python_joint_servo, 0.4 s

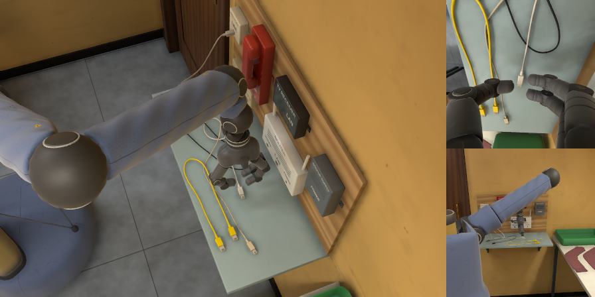R joints 14 119 -33 112 -68 14 132, 421 -800 45, -5 -11 -99, 88 -48 1, 22, tips 0 -23 158, 15 21 160, -15 21 160. Torso joints 567. Base. Camera -102 -1177 1238, 41 34 -85, 64 -77 0
arm.servo_j([0.252, 2.071, -0.578, 1.959, -1.195, 0.241, 2.311])
arm.gripper.move(0.022)
arm.move_thumb(0.000, -0.023, 0.158)
arm.move_index(0.015, 0.021, 0.160)
arm.move_middle(-0.015, 0.021, 0.160)
torso.move(0.567)
base.move(0.000, 0.000, 0.000)

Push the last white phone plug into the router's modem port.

arm.servo_j([0.240, 2.027, -0.610, 1.952, -1.169, 0.191, 2.315])
arm.move_index(0.015, 0.022, 0.160)
arm.move_middle(-0.015, 0.022, 0.160)
